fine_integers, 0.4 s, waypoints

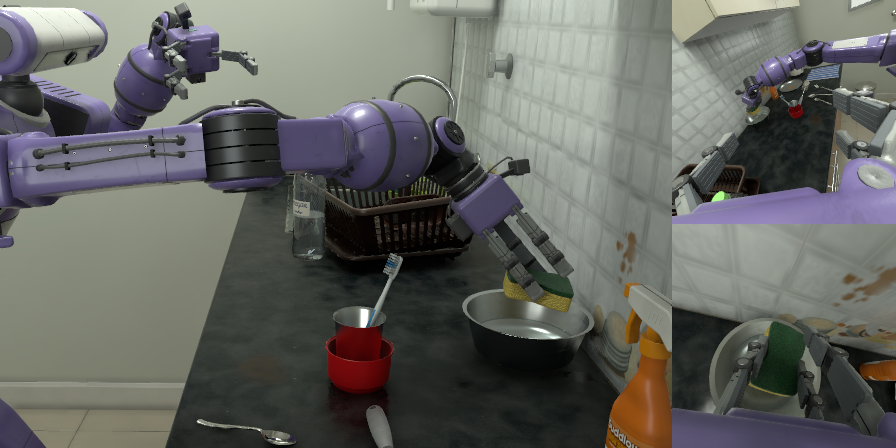R 910 -73 137, 66 -16 -73, -6 -98 17, 46. L 396 279 385, 48 -83 -27, -88 -46 -12, 128. Camera 548 -1109 505, 5 96 -28, 100 -4 3
90971,-7264,13679,27699,83,10538,4635,39580,27868,38457,17922,-11903,14521,12800

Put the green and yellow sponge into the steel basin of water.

90853,-7084,13672,27672,71,10594,4502,39553,27852,38476,17913,-11905,14523,12800
